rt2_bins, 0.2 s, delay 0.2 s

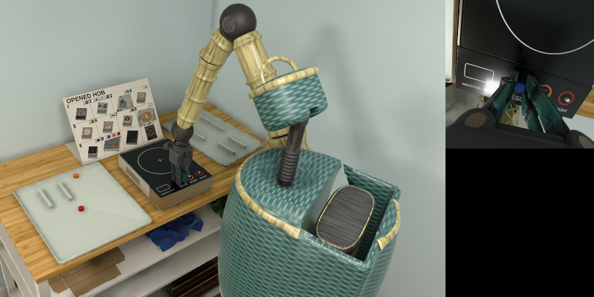R 556 -264 92, 0 0 -100, -34 -94 0, 18. Base. Camera -215 926 1233, 37 -74 -57, -86 -50 10

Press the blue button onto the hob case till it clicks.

0 128 128 138 128 128 128 255 128 128 128
